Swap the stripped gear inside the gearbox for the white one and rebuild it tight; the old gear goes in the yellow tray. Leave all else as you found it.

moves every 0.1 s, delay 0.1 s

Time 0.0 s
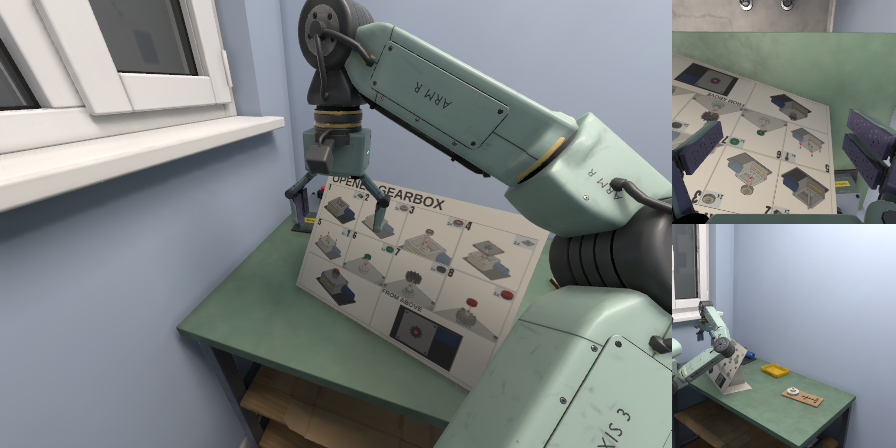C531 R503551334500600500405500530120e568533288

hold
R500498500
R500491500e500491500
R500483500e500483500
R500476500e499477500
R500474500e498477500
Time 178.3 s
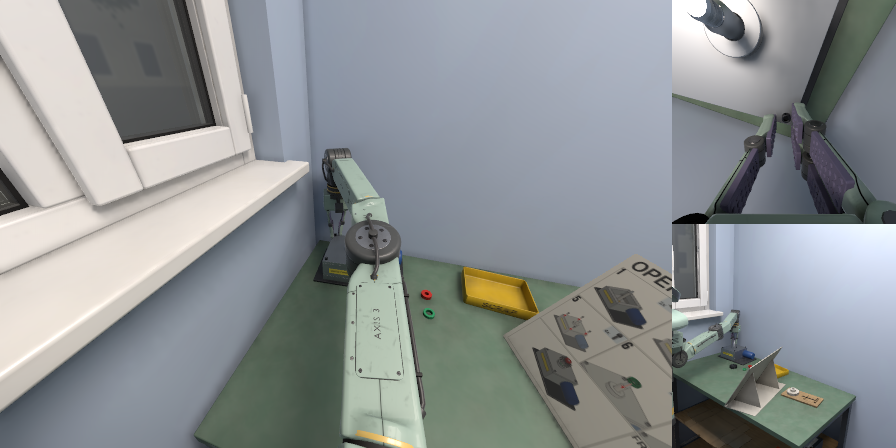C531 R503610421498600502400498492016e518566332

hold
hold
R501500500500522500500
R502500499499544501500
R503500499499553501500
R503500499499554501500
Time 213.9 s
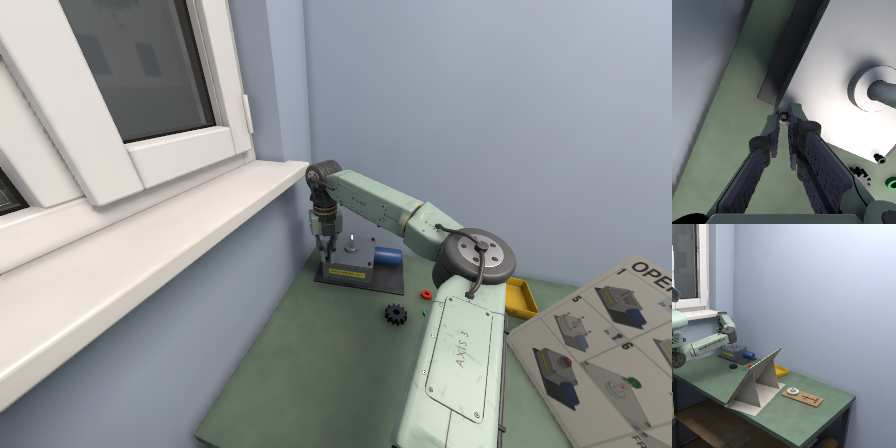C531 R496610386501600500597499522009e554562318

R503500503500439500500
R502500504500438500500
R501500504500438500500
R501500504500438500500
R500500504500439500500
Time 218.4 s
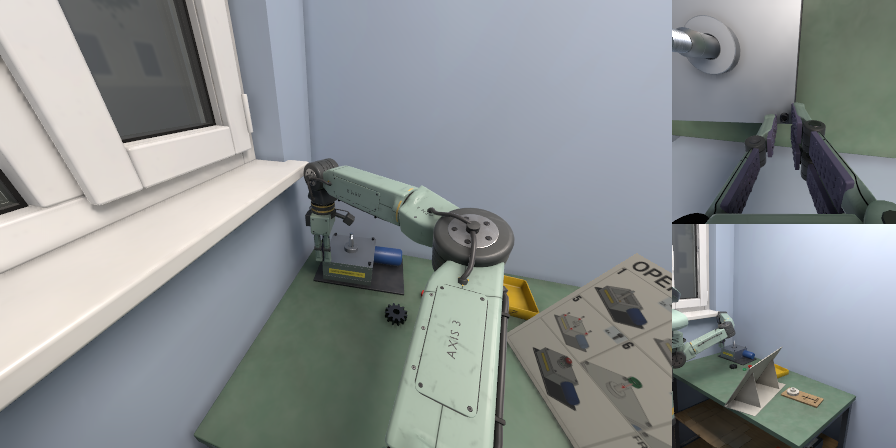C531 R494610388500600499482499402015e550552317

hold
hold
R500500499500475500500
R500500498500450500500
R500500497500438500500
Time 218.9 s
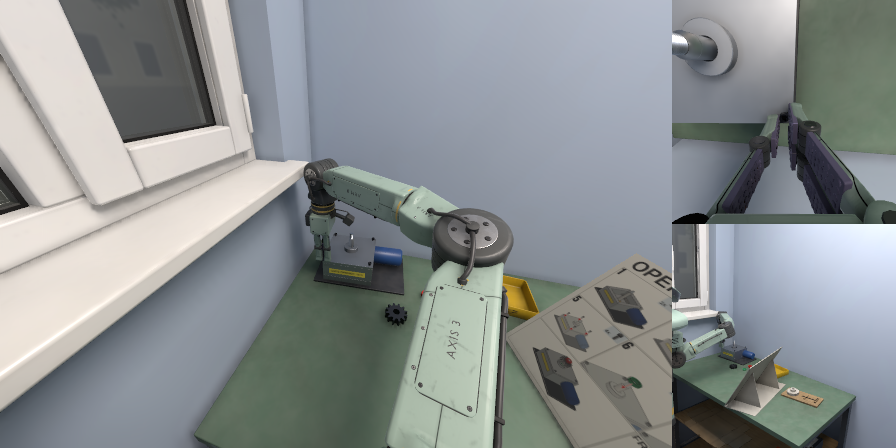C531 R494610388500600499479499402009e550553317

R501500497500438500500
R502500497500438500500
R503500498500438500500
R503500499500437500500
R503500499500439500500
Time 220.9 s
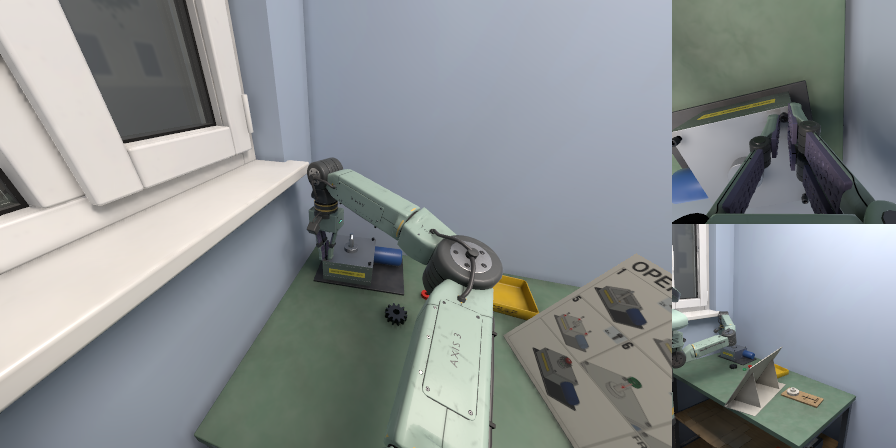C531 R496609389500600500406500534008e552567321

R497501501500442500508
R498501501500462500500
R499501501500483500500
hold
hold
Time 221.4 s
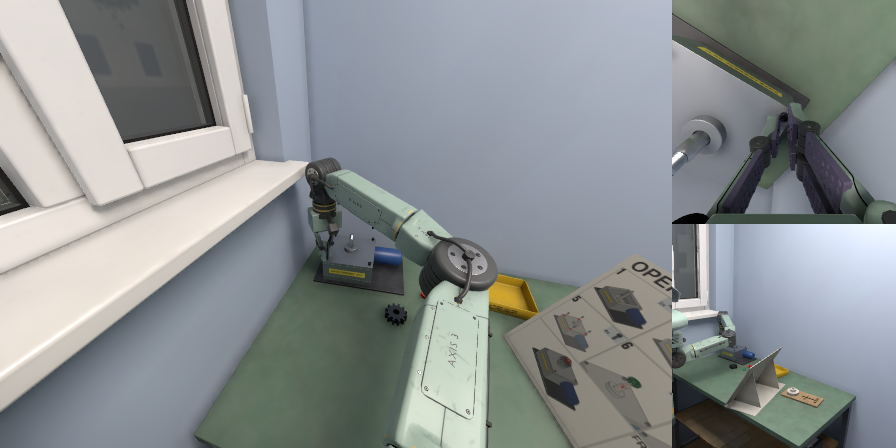C531 R495609389500600500406500467009e552568322

hold
hold
hold
hold
R501500500500524500500e502493497
R503500500500548500500e503483494
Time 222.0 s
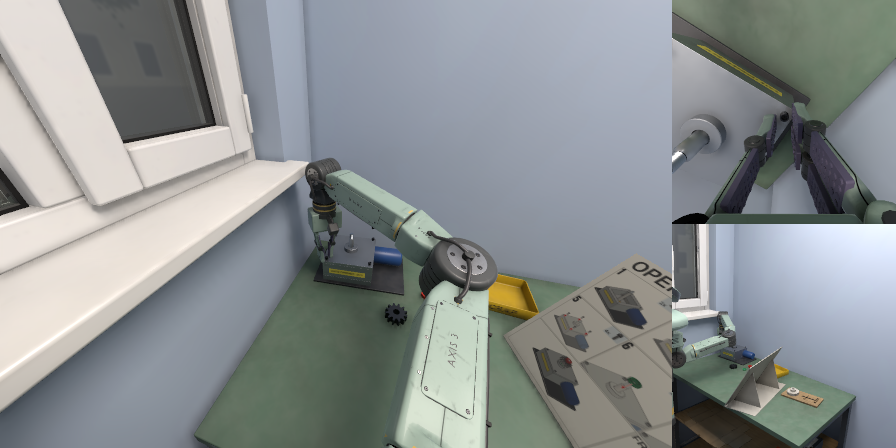C531 R495610389500600500405500469016e552568322

R504499500500559500500
R503499499500559500500
R503500499500561500500
R503500498500559500500
R502500497501560500500
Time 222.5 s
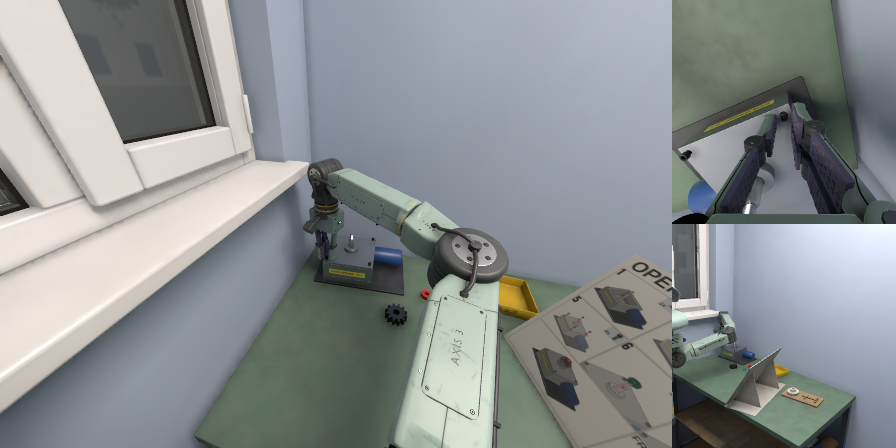C531 R497610389500600500427500568016e553562320

R501500497501560500500
R500500497500561500500
R500500497500559501500e501496498
R500500497500560500500
R499499497500559500500
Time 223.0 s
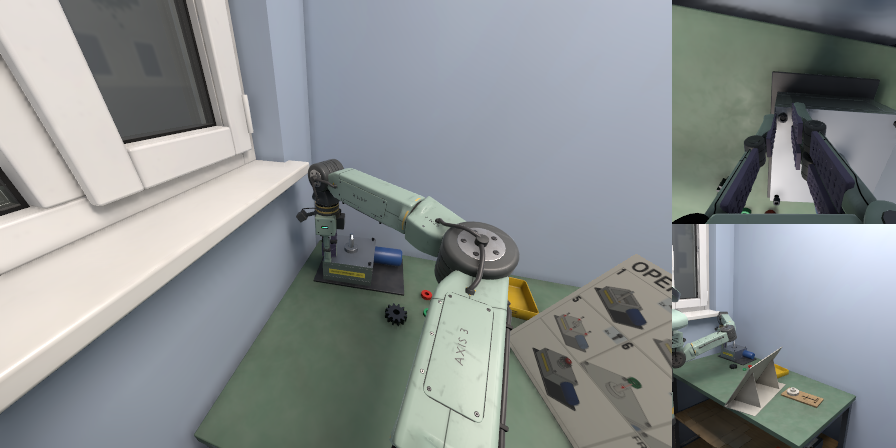C531 R497610387500600500525500597016e554558318

R498499497500559500500
R498500497500561500500
R497500498500560500500
R497500499500560500500e498495499
R497500500501560500500e499501501
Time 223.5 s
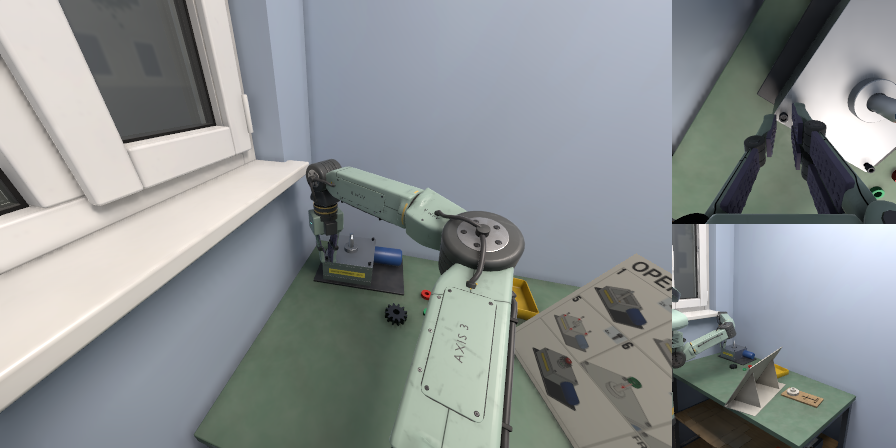C531 R496609386500600500597500524016e553553316

R497501501500560500500e499505503
R497500501500559500500
R497499502500560500500e497501502
R497499502500561500500e498503502
R498501503500561500500
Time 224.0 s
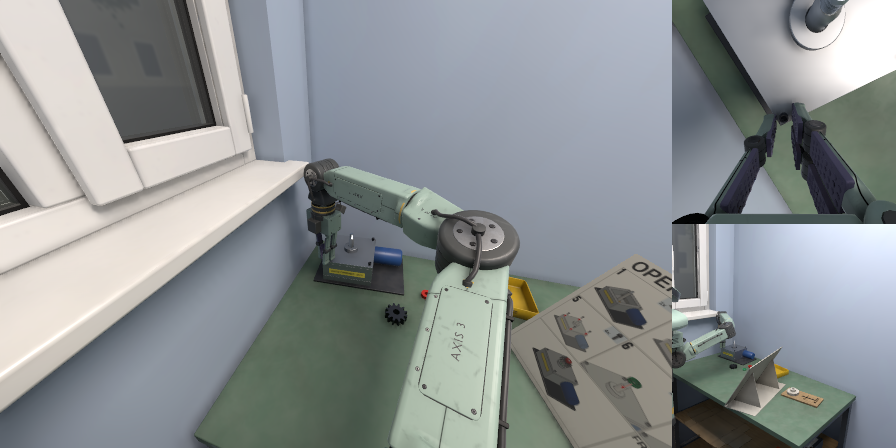C531 R494609387500600500568500427016e552553317

R499500503500560500500e497498501
R499500503500559500500e499503502
R500501503500559500500
R501500503500557500491
R501499502500538500500
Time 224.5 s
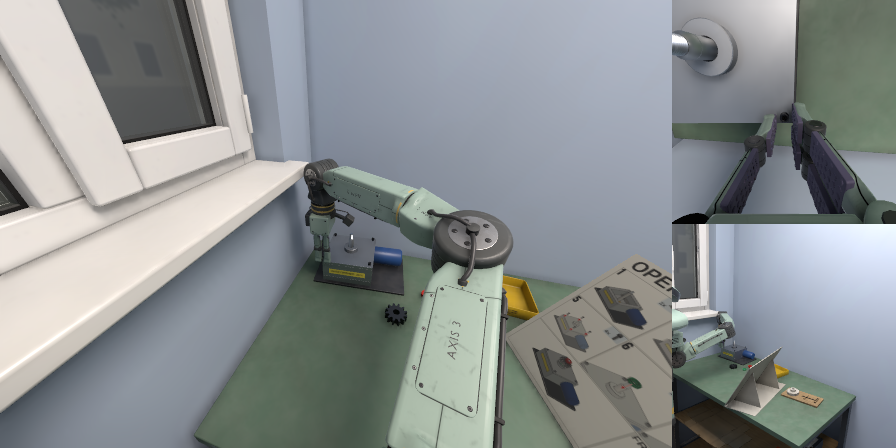C531 R494610388500600500467499405016e550554318

R500499501500516500500
hold
hold
hold
hold
R500500499500476500500
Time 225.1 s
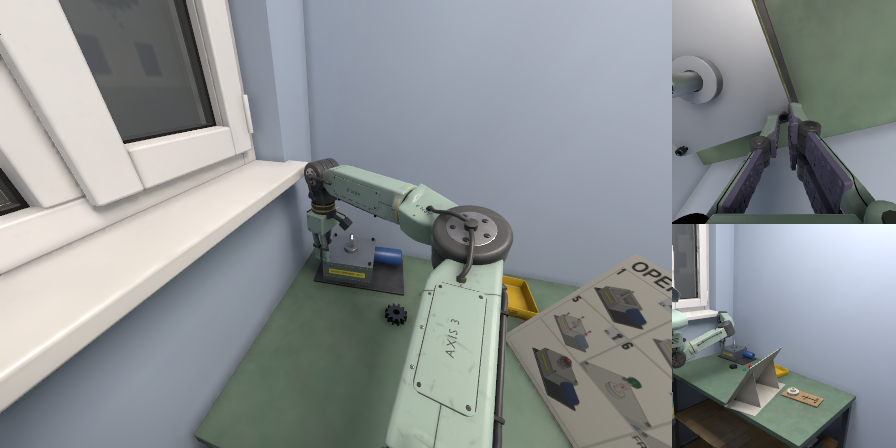C531 R494609388500600499446499416009e550551317

R499500498500452500500
R500500497500441500500
R500500497500439500500
R501500497500441500500e506513501
R502500497500440500500
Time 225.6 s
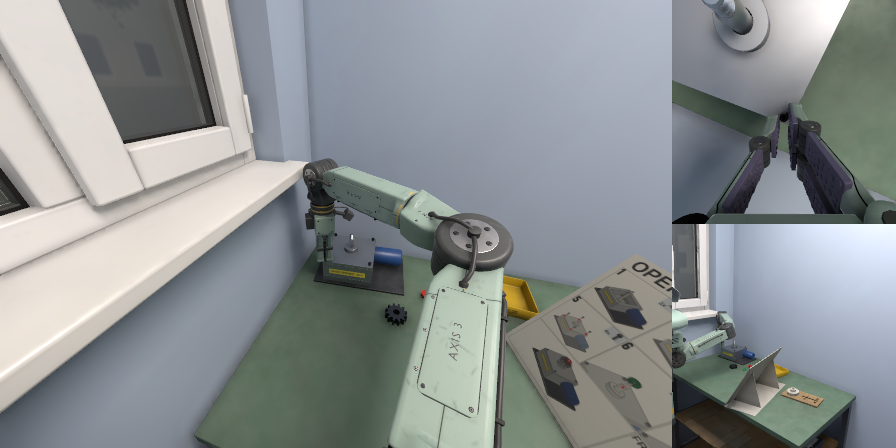C531 R494609387500600499529499404009e551555318

R503500498500439500500
R503501498500439500500
R503501499500440500500
R503501500500441500500
R503501500499440500500
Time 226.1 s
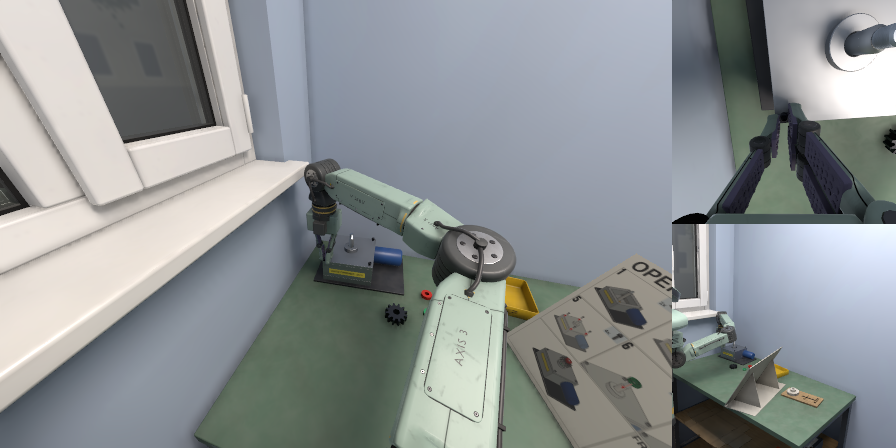C531 R495609386500600500596500471008e554560318

R504501501499439500500
R503501502500441500500
R503501502500439500500
R503501503500440500500
R502501503500439500500
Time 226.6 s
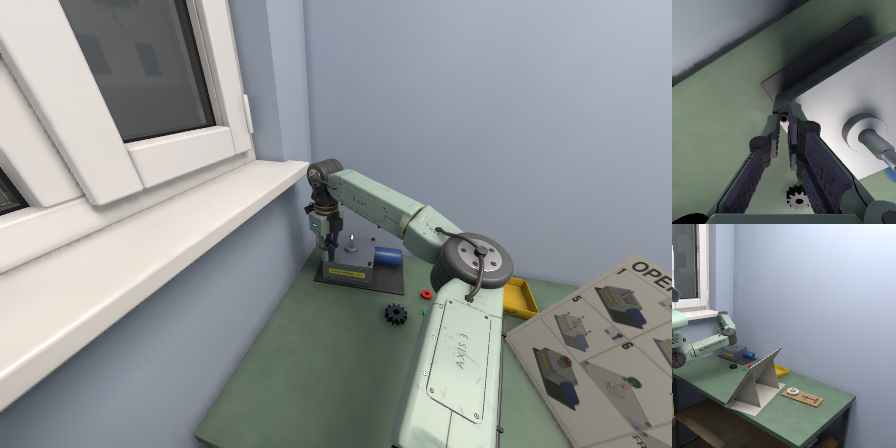C531 R496609386500600500571500570008e554564319

R501501504500440500500
R501501504500441500500e498496500
R500501504500440500500
R499501504501439500500
R499501504500439500500
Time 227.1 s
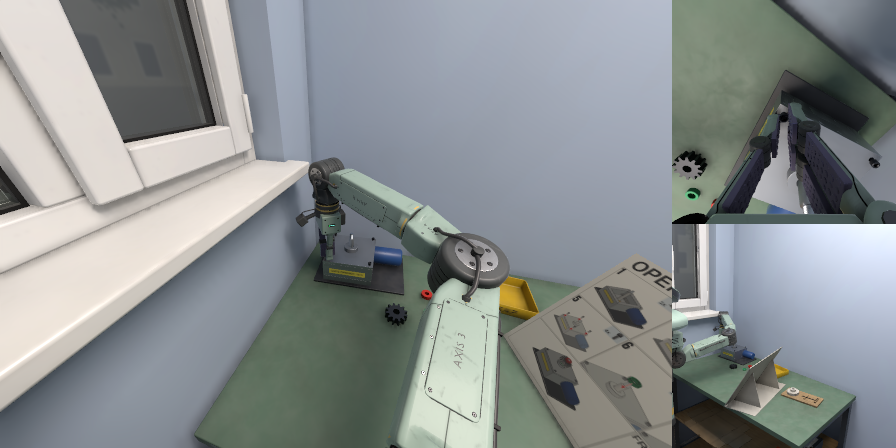C531 R497609388500600500460500592008e554565320

R498501503500441500500
R498501503501441500500
R497501502501440500500e499494499
R497501501500440500500
R497501501500444500508
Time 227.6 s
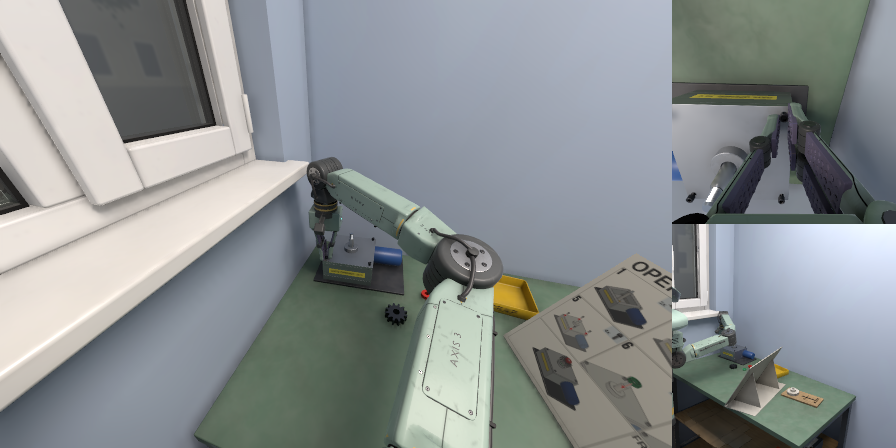C531 R496609389500600500402500519008e552566321

R498501500500464500500
R499501500500485500500
R499500500500496500500
hold
hold
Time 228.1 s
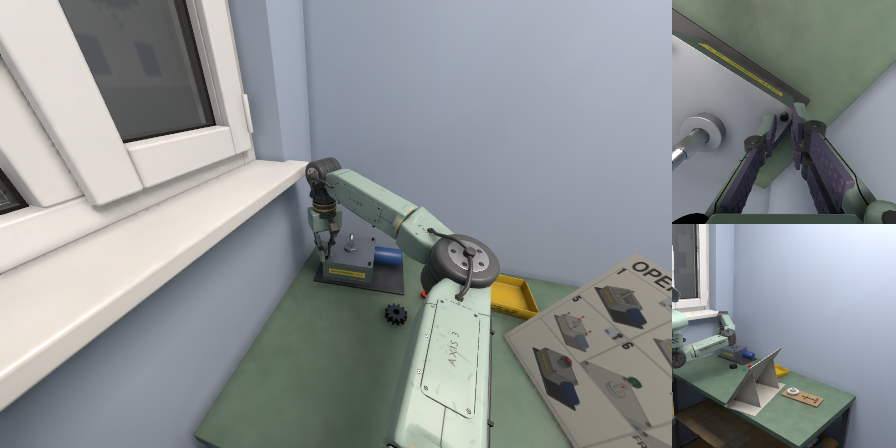C531 R495609389500600500406500465016e552567321

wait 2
R500493500
R501487500500502500540
R502485501500512500540
R504488502500524500540
R505490503500536500500
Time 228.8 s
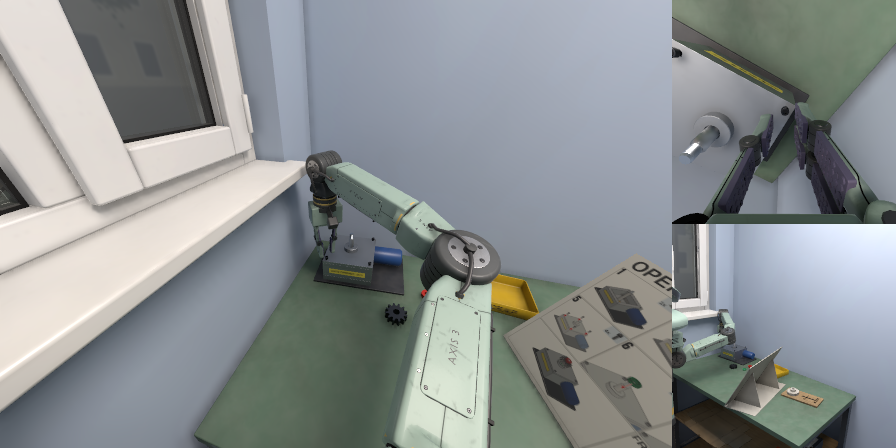C531 R495605389500600500404500471024e551564321

R507489504500546500500
R508488504500550500500
R509489504500552500500
R509490505500553500500
R509490505500552500500
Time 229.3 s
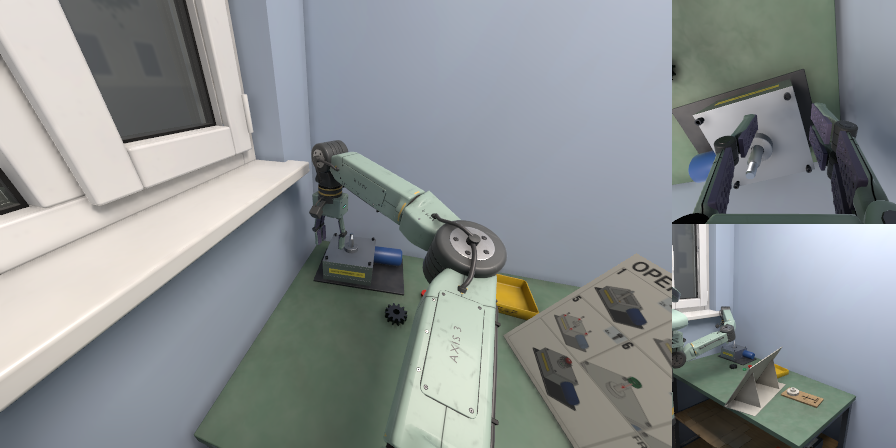C531 R499599391500600500418500557058e550559320

R509489505500553500500
R509489505500553500500
R510491506500552500500
R510491506500552500500
R511491506500553499500
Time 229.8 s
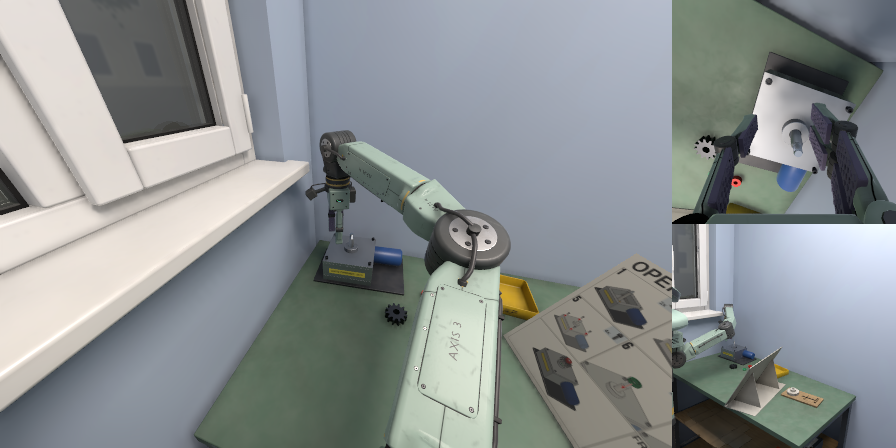C531 R504594394500600500498500600058e549554318

R510492506500553499500
R511493506500553500500
R512494506501552500500
R512494506501551500500
R512497506500551500500
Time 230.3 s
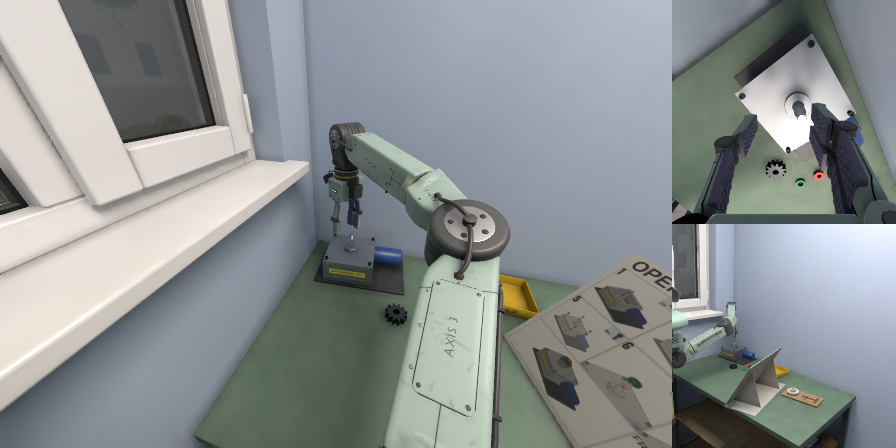C531 R510590397500600500580500560058e547549317

R511501506500549500500e496493499
R509505505500545500500
R506507504500536500500
R503509502500526500500
R501507501500514499500
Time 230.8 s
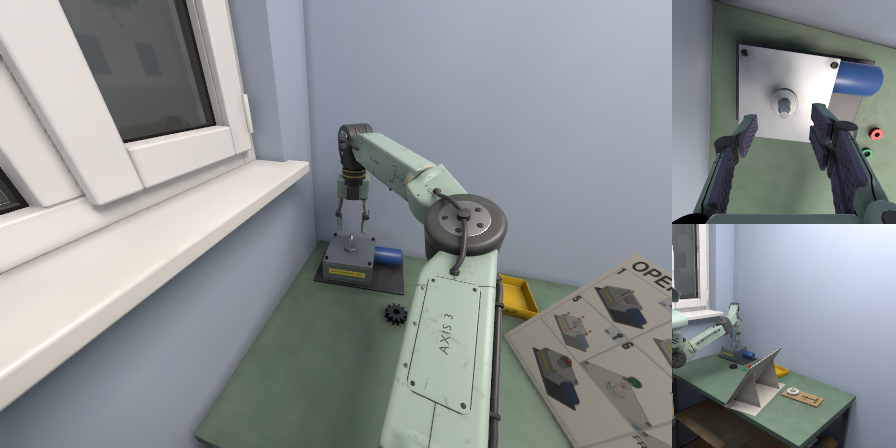C531 R515591400500600500600500491058e546547317

R501503500500505499500
R500500500
hold
R500502500
R499511500500500501500
R499523500
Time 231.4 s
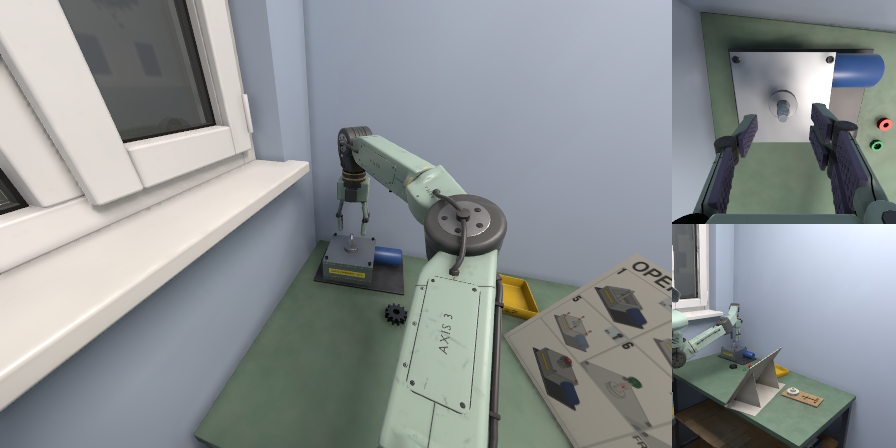C531 R515593400501600500598499478058e546547317

R499533500
R500535500
R500529500
R500519500
R500509499501500500500
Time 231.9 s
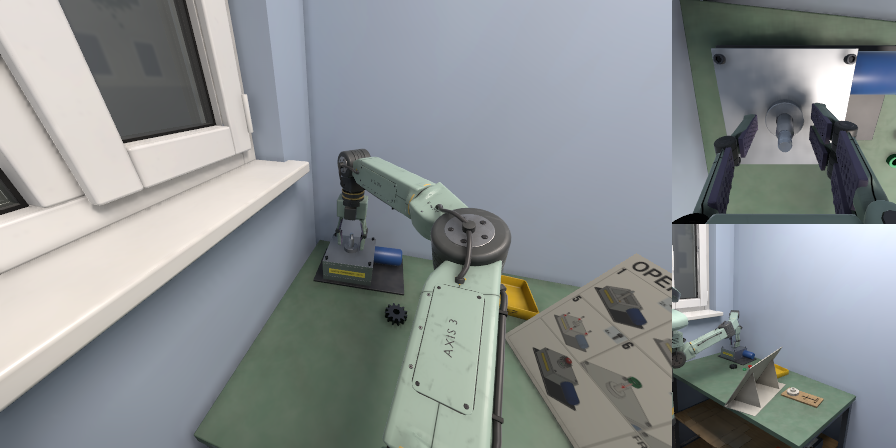C531 R515606400500600500598500478058e550553317

hold
hold
R500499501500500500460
R500500501500500500460
R500501500500500500460
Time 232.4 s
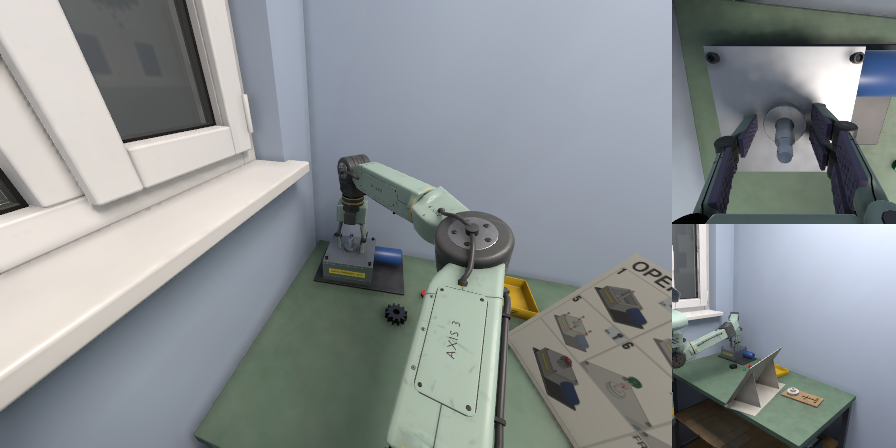C531 R515610400500600500598500478058e551554317

R500501499500500500460
R500500500500500500460
R500500500500500500490
R500500500500500500490
R500500500500500500490
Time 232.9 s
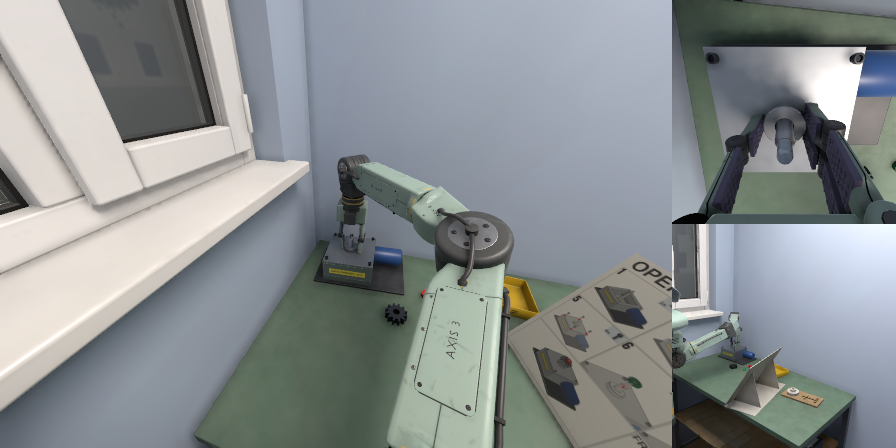C531 R515610400500600500598500478043e551554317

hold
hold
R500489500
R500477500
R499465500
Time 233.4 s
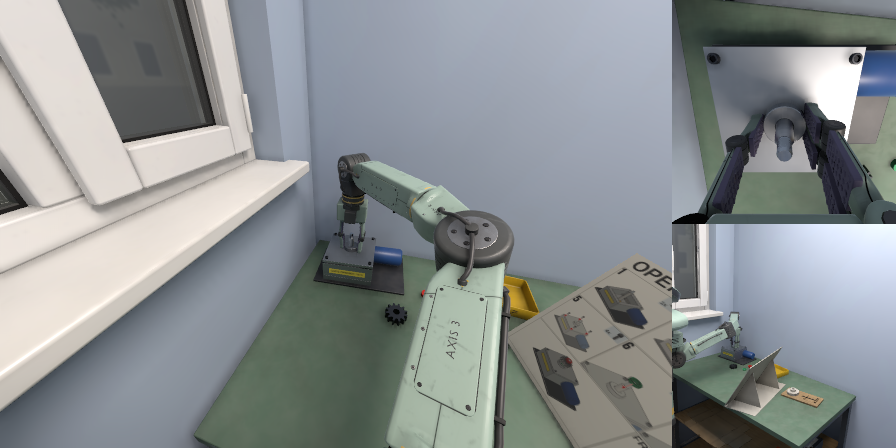C531 R515607400500600500598500478042e551553317

R499459499
R499457497
R498460492
R495471476e511487487
R491483460e527493479
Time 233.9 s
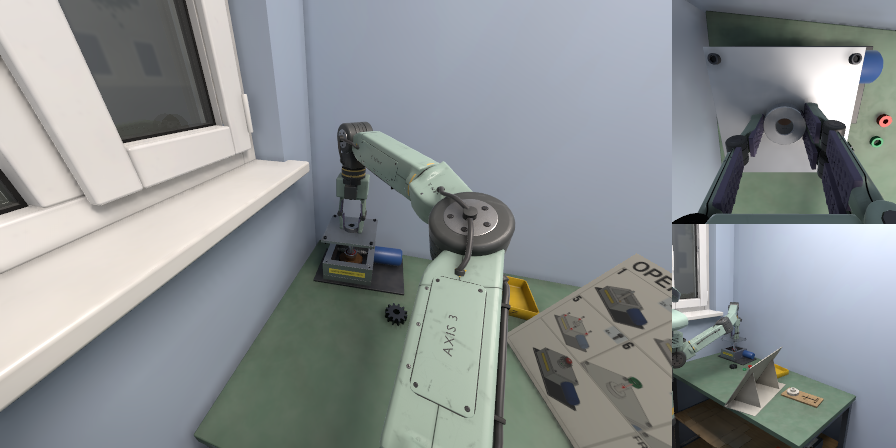C531 R514588397500600501598500478042e547546316

R490498451e536504478
R490508449e535508478
R490518451e531507478
R490525453499499501500e527505478
R491532457e525516485
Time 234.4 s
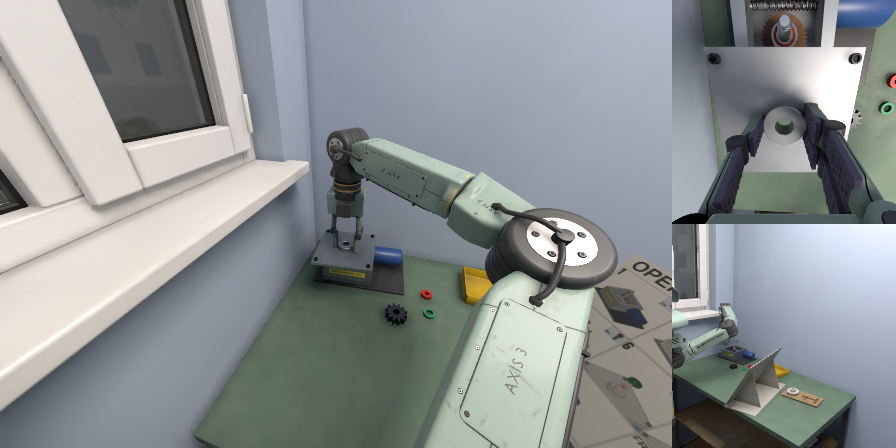C531 R509591373500600501598500478042e563546304

R492536462e523527492
R493542468
R494544474
R496541483
R498537489
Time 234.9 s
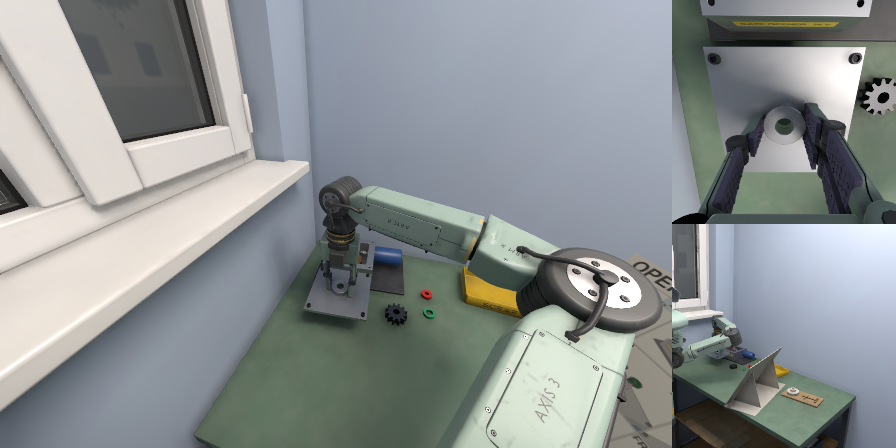C531 R505613356500600501598500479042e574556298

R499530495
R499524498
R500518499
R500513499
R500506499
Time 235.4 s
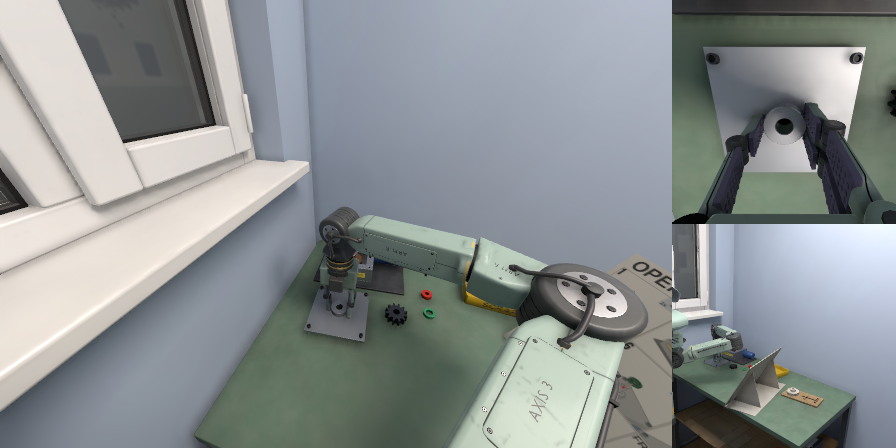C531 R505627354499600500598501479042e576563298

R500501500
hold
hold
R500500500500500500511
hold
hold
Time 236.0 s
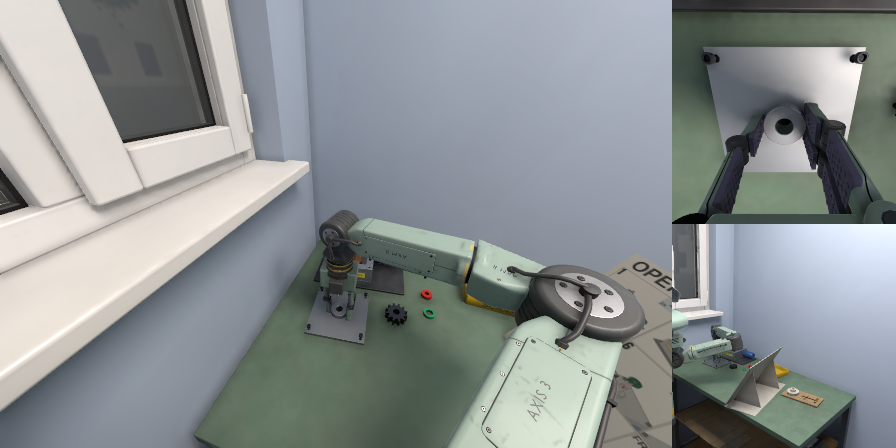C531 R505628354500600500598500479043e577564299

hold
R500498500
R500490500
R500479502
R502470510
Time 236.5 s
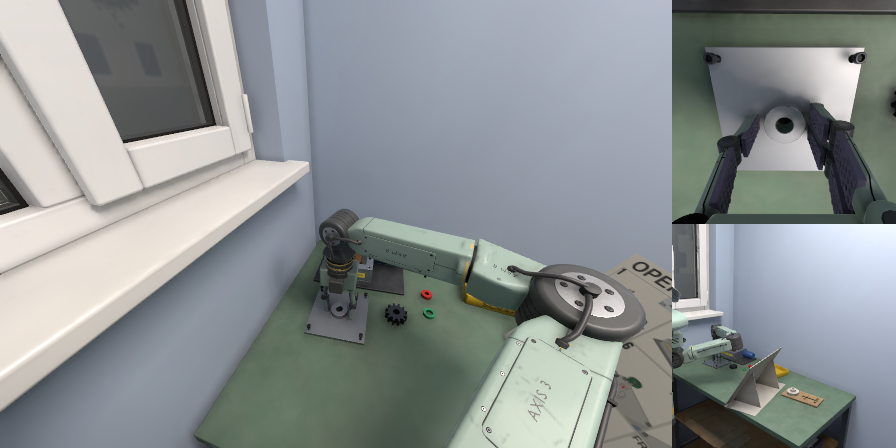C531 R505627354500600500598500479054e576563299

R505465522
R507464531
R508465537
R508466541
R509469542
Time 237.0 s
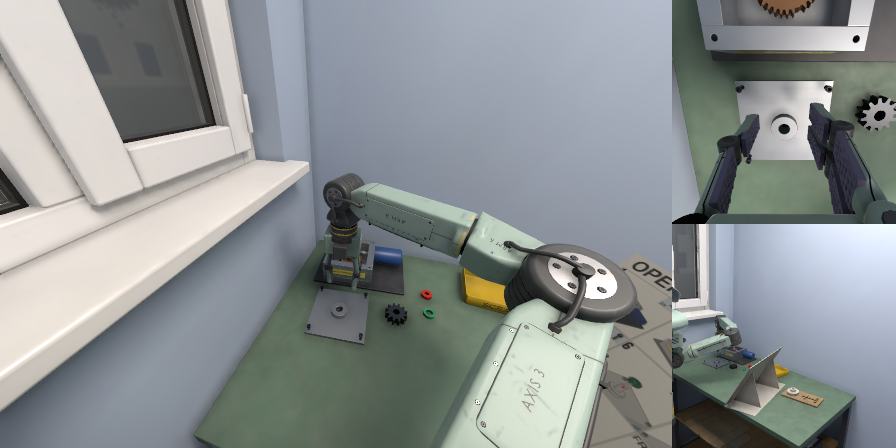C531 R507609366499600500598501479054e571556302

R509470544
R510472545
R509477544
R509482542
R507491535
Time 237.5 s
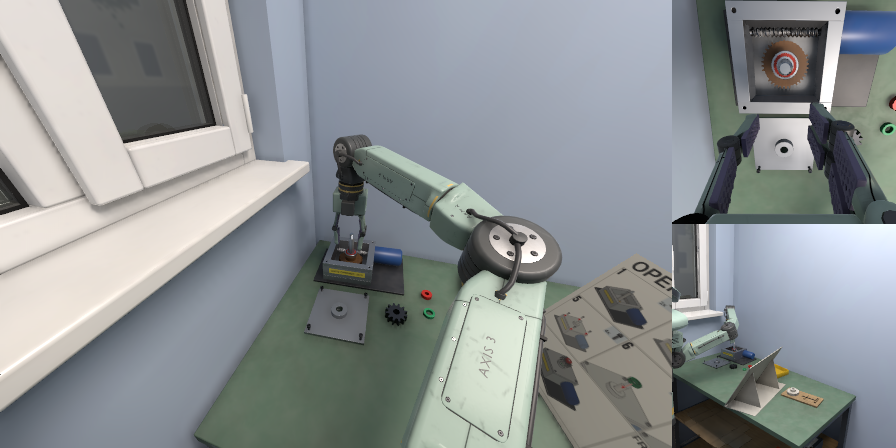C531 R512594389499600500598501479054e557552313

R506500525501501499500
R504503514
R502502506
hold
R500501500
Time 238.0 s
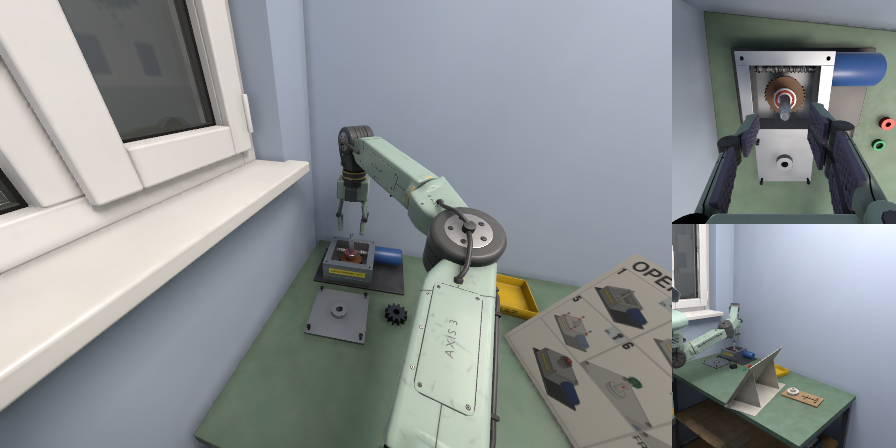C531 R515592400499600500598501478054e548553319

hold
hold
R500510500
R500521501
R501531501
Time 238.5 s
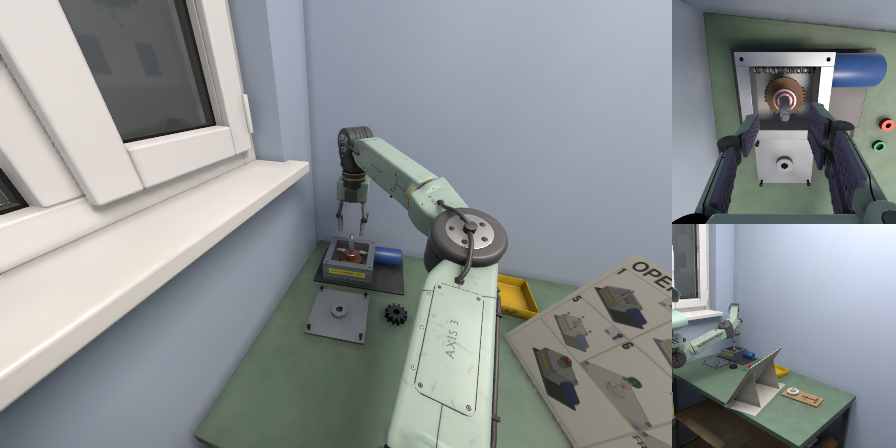C531 R514593400500600501598500478054e549554319

R500535500
R500536500
R500534500
R500525500
R500517500
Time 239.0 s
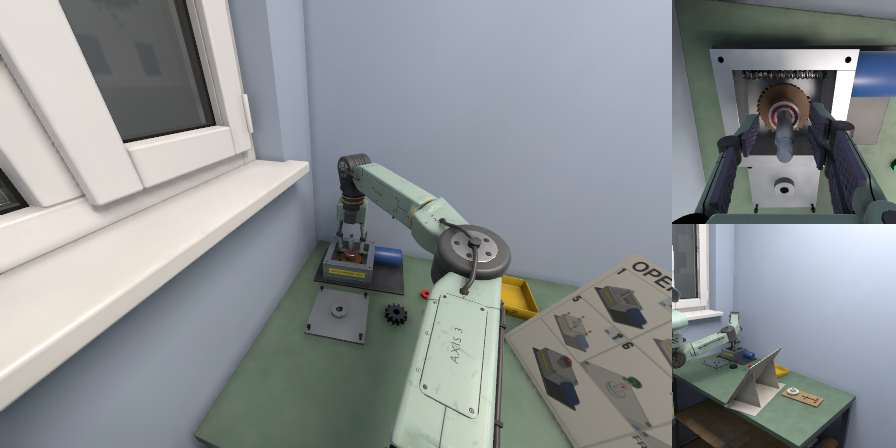C531 R515611400500600500598500478054e553561319

R500508500
hold
hold
R500499500500500500460
R500500500499500500460
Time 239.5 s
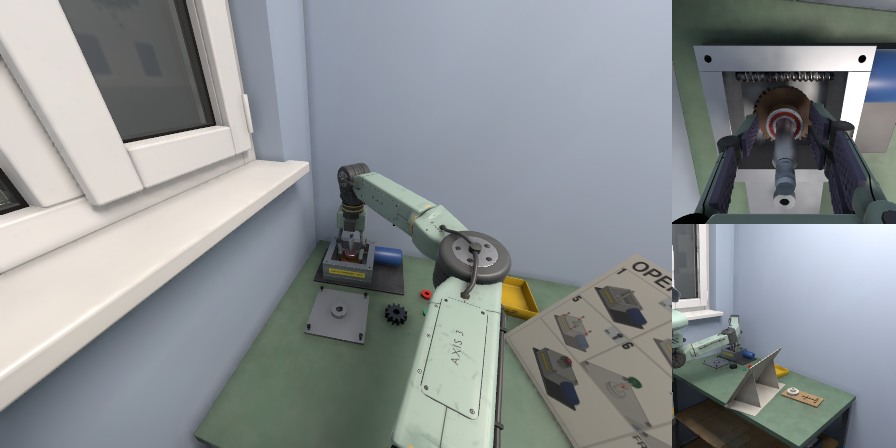C531 R515615400500600500598500478054e554563319

R500500500500500500460
R500501500500500500460
R500500500500500500461
hold
hold
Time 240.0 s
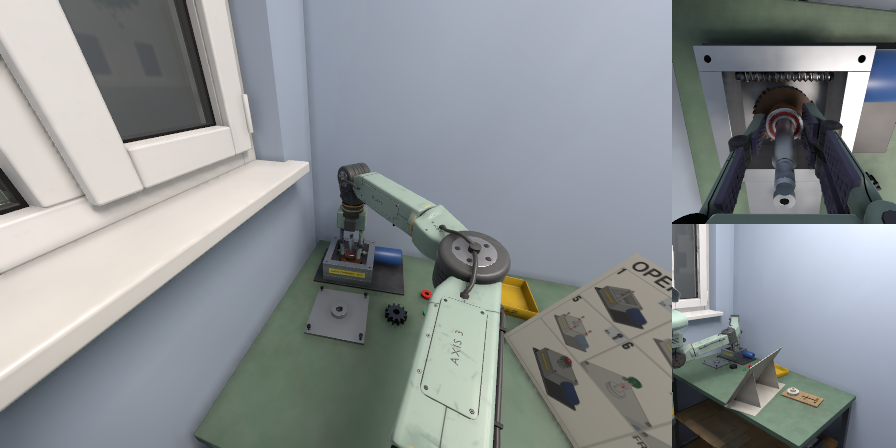C531 R515615400500600500598500478038e554563319

hold
hold
hold
R500489500
R500477500
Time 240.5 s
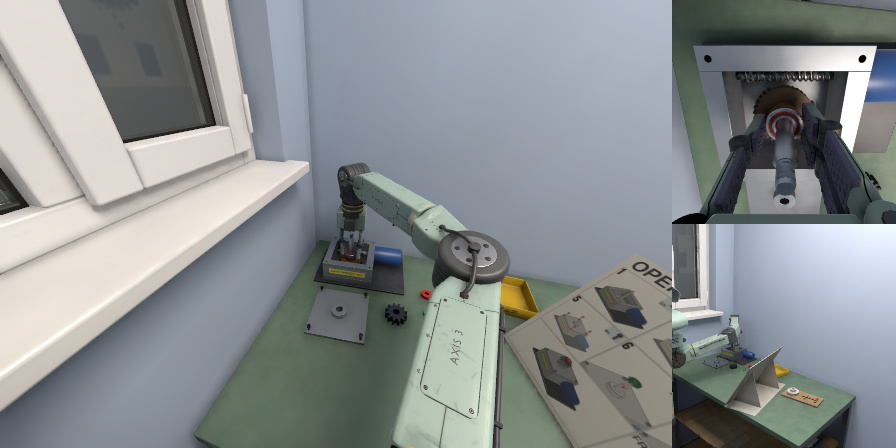C531 R515615400500600500598500478038e554563319

R500465500
R500460500
R500457500
R503461499
R519473496
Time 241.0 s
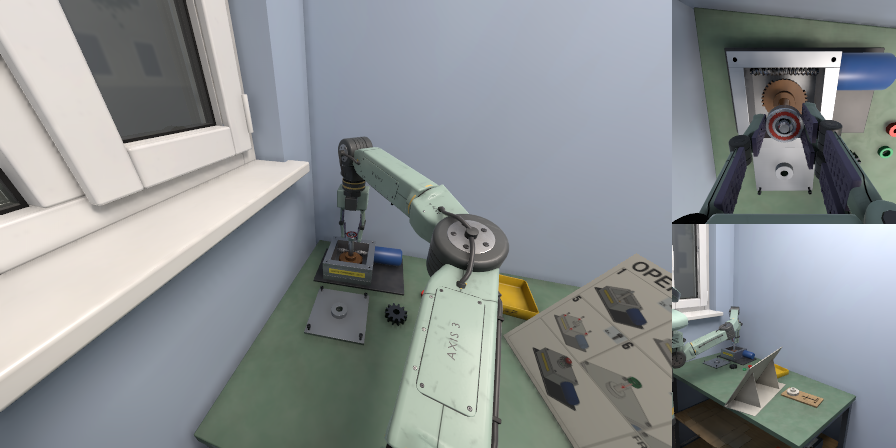C531 R515599400500600500598500478038e550556319

R538489492
R551504489
R552514489
R550521489e531514483
R550524489
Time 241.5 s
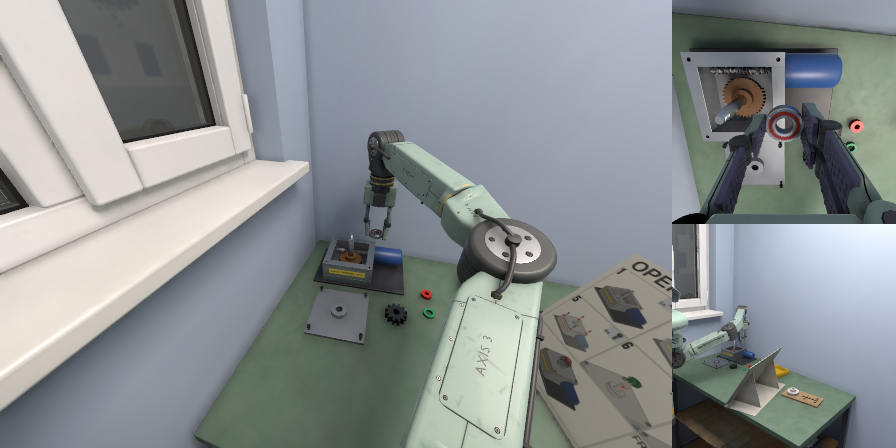C531 R536595396500600500598500478038e559554312

R548527489
R548529490
R544530491
R543533491500500499500
R539536491
